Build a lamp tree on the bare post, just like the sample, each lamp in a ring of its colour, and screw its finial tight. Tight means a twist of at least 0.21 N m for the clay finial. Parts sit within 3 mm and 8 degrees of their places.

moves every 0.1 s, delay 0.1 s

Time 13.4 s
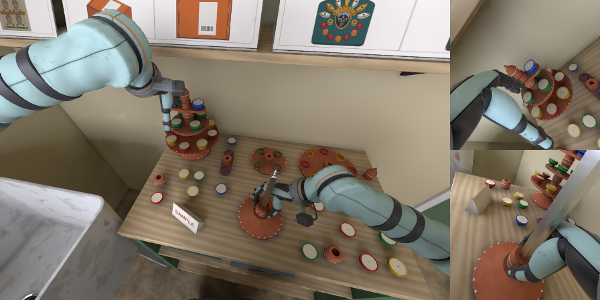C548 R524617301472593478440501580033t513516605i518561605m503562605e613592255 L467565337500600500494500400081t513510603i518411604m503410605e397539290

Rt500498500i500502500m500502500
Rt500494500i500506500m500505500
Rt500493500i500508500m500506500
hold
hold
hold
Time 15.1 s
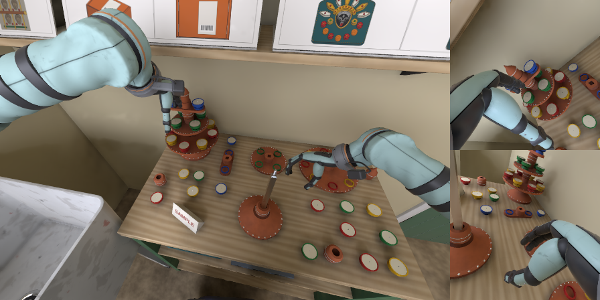C548 R553608320468592475440500580048t512509605i518570605m503570605e621580252 L467565336500600500494500400081t513510603i518411604m503410605e397539290

R543502526499501501500
R542504526499500501500
R542505527500500501500
R542509526500500501500
R541511525
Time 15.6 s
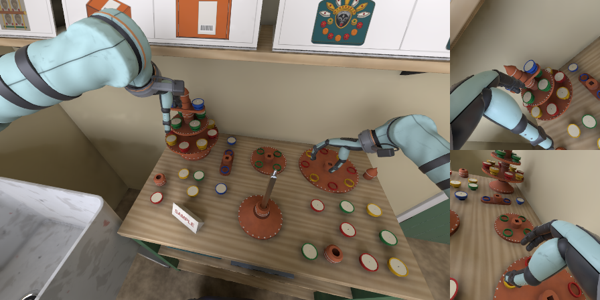C548 R577610335465590474440500580048t512509605i518570605m503570605e620578256 L467565336500600500494500400081t513510603i518411604m503410605e396539290

R534513522499501500500
R526513517
R516511509
R507508503500500499500
R502503500
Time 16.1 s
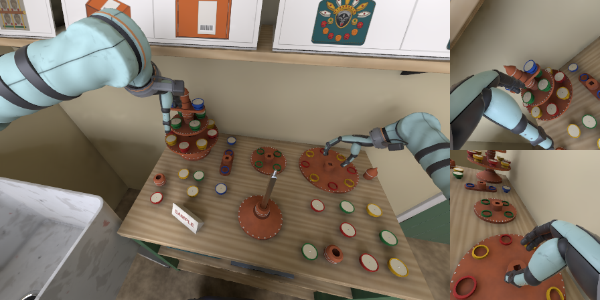C548 R592617344463589473441500580048t512509605i518570605m503570605e613578266 L467565336500600500494500400081t513510603i518411604m503410605e396539289

hold
hold
R499499499
R499501499t500503500i500497500m501497500
R499509500t500504500i500498500m501499500
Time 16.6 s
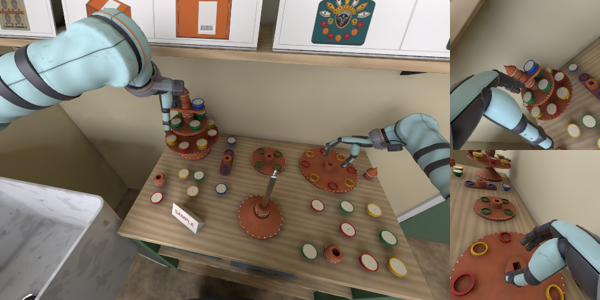C548 R593618345463589473440500580048t513509605i518570605m503570606e612578267 L467565336500600500494500400081t513510603i518411604m503410605e396539290

R499517500t501509499i500495499m500497499
R499517499t500501500i500499500m500499500
R499513499i500499500m500499500
R499506499
hold
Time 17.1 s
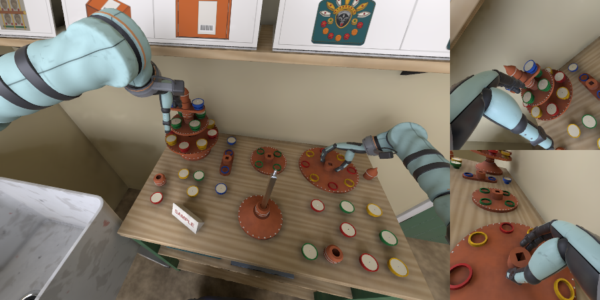C548 R593627345463589473440500580041t513513605i518567605m504567605e609581269 L467565336500600500494500400081t513510603i518411604m503410605e396539290

R499498498
hold
Rt500503500i500497500m500497500
Rt500508500i500492500m500492500
Rt500503500i500499500m500499500
